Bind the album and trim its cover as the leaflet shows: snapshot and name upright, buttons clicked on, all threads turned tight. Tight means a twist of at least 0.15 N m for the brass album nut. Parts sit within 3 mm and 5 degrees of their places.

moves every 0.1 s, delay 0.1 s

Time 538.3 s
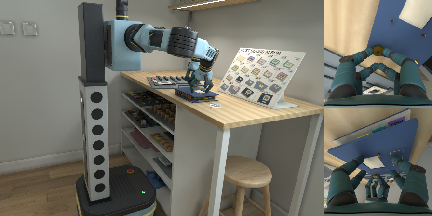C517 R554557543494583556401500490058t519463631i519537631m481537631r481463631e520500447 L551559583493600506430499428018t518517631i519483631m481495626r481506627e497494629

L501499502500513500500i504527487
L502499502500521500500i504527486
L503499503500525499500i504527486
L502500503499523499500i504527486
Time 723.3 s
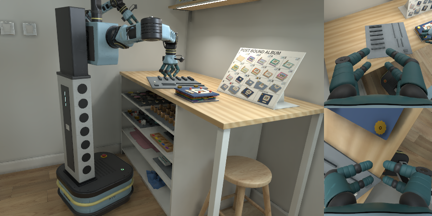C517 R513553586500600500442500418018t519483609i519517609m481517609r481483609e495491512 L461481677568573501502500400033t518524631i519475631m481476631r481524631e362468712

R455503559501479501500
R456502558501479501500e547537559
R456502558501479500500e542537568
R456502557501478500500
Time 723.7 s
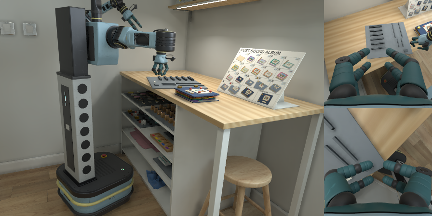C517 R500554605499600500463500407018t519483609i519517609m481517609r481483609e511503530 L462481677568573502502500400033t518524631i519475631m481476631r481524631e362468712

R456502558501478500500
R456502558501479500500
R456502558501479500500
R455502557501479500500e504513583
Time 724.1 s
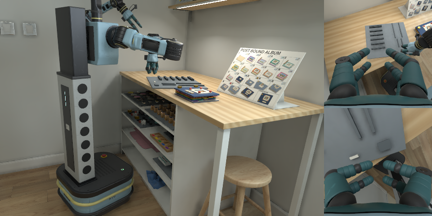C517 R488554621499600500483499401018t519483609i519517609m481517609r481483609e518511549 L461481677568573502502500400033t518524631i519475631m481476631r481524631e362468712

R456502556501479500500e498502579
R459502553501480500500
R465502545501483500500
R473501534501487500500
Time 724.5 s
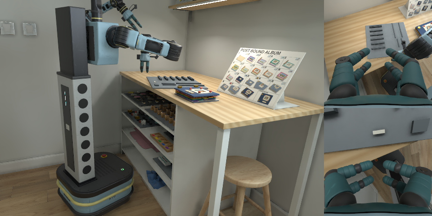C517 R474555641500600499508499400018t519483609i519517609m481517609r481483609e517514580 L461481677568573501502500400033t518524631i519475631m481476631r481524631e362468712

R483501521501492500500
hold
hold
hold
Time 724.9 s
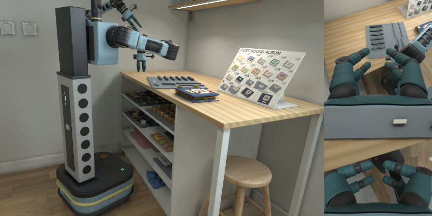C517 R469556647500600499515499401018t519483609i519517609m481517609r481483609e515514587 L461481677568573501502500400033t518524631i519475631m481476631r481524631e362468712

hold
R500499499501500500500
hold
hold
hold
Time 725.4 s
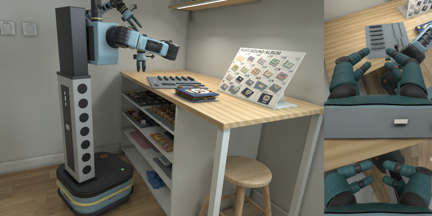C517 R470556647500600500515500401018t519483609i519517609m481517609r481483609e515514587 L461481677568573501502500400033t518524631i519475631m481476631r481524631e362468712

hold
R500500499 L500500498
R500500498
hold
R500500498 L500499498
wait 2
